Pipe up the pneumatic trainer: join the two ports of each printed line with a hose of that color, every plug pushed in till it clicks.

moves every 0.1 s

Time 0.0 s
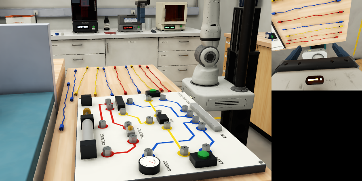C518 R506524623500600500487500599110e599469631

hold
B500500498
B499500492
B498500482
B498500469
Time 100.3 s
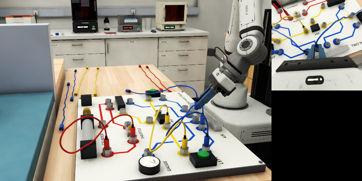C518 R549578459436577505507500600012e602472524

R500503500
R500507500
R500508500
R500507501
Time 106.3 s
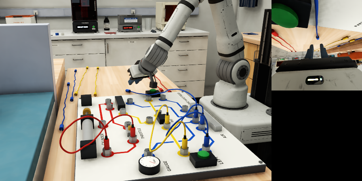C518 R496584545460564565415500448022e575476532

hold
hold
hold
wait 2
R495504505500499500500
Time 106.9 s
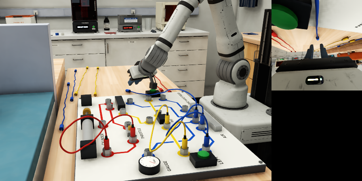C518 R496584545460564565415500448022e574476532

R491509510500498500500
R489514514500498500500
R489517514500498500500
R492517510
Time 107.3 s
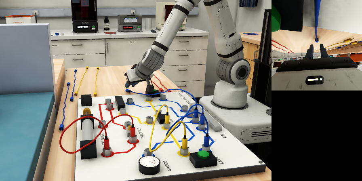C518 R491590551458564564416500445022e568478533

R495516505500499500500
R498512501
R500509500
R500505500
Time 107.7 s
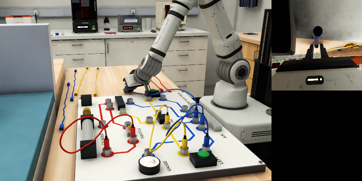C518 R490595552458564564417500444022e563480532

R500502500
R500502500
R500502500500500500478
hold
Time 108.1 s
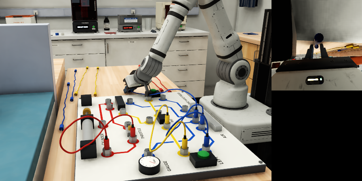C518 R490595552457564564417500445019e563481531

hold
hold
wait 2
R499498499
R500492497498500499500
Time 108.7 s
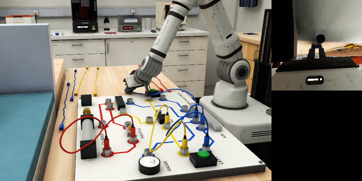C518 R490595552457564564417500445012e563480531

R501481491497501499500
R503472485496501499500
R503468476493501497500
R504467468491502496500
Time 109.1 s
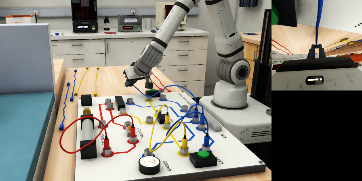C518 R491585545460569560416498446012e573476533

R505469460490503496500
R505472454489503495500
R506475452488503495500
R506477450488503495500
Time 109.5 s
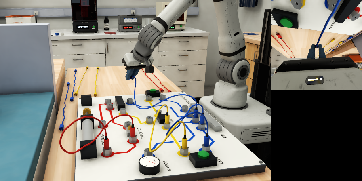C518 R493574529466579551414496449012e581474533

R506478449489503495500
R506479449489503495500
R506480449489503495500
R506480448488503496500
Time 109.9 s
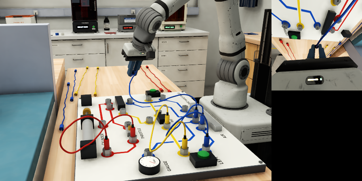C518 R496564507474589538412494454012e582474530

R506480448488503496500
R506479449489503495500
R506479449489503495500
R505480448489503495500
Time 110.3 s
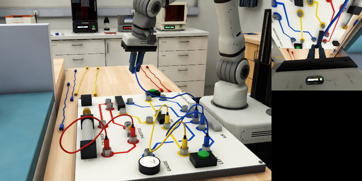C518 R499554482482596522409493459012e580475525

R506479448489503496500
R506479448489503496500
R506478448488503495500
R506478448488503495500
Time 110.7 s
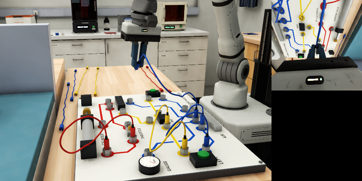C518 R502544460490599506407492464012e576478518

R506479448489503495500
R506480447489502496500
R505482447488502496500
R506484447488503495500
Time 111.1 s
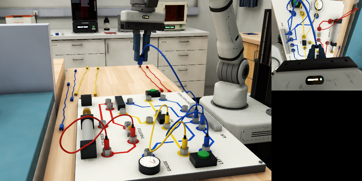C518 R504536437496599490405493469012e570484509

R506491448488503495500
R506500449487503495500
R505512456486503495500
R504524465486504495500
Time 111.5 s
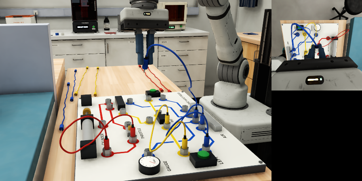C518 R507535416503596472404495474012e566490501

R503536477488503495500
R502545487489503496500
R501551494490503496500
R501551498492502497500
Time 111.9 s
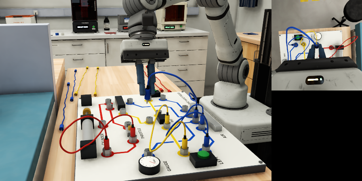C518 R508553408508590456402498479012e565490502

R501549499494501498500
R501545498496501499500
R501537497497501499500
R501528497
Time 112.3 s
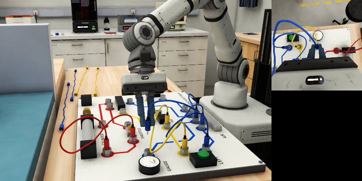C518 R508572407509586450402499480012e563492500

R501517498
R501509499
R501504499
hold
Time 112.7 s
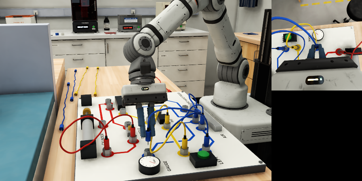C518 R508578406509586450402499481012e562494499

hold
hold
hold
R499504502
R499509503
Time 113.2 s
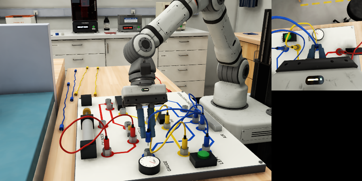C518 R508579407509586450402499480012e562494499

R504508503
R511504503
R516500504
R516499503
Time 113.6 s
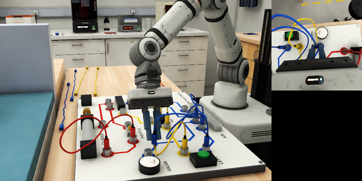C518 R512581408509586450402499481012e563492500

R508495501
R500492499
R490493497
R485497495
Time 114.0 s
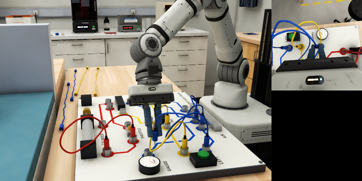C518 R513578407509586450402499480012e564492500

R486499496
R491499497499500500500
hold
hold
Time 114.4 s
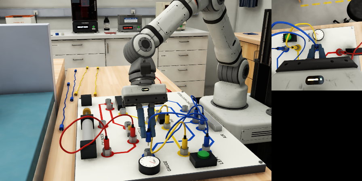C518 R508578406509586449402499480012e562494499

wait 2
R500500500
R500499500
R501495501
R503492502
R509493506
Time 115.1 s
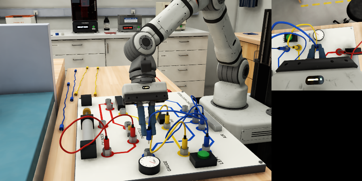C518 R509576406509586449402499480012e562493500

R515497510
R518500512
R517503512
R513510509
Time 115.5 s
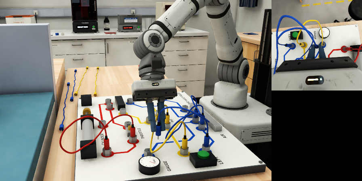C518 R516576411509586449402499481012e567488503

R507515506
R502518502
R497516501
R488510499
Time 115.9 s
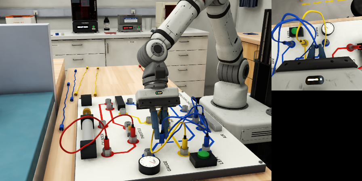C518 R517583412510586449402499480012e566489503

R480504498
R477501497
R477500495
R479500492
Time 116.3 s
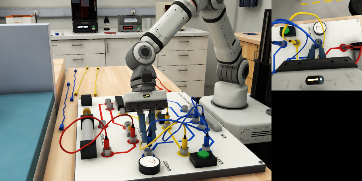C518 R508584411510586449402499480012e561493500

R483500489
R491499487
R496497487
R500492491
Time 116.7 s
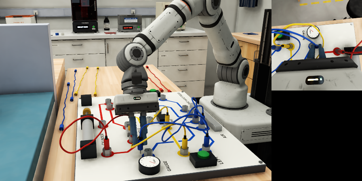C518 R503584406510586449402499480012e557498497

R502488497
R505490501
R508496502
R510500502
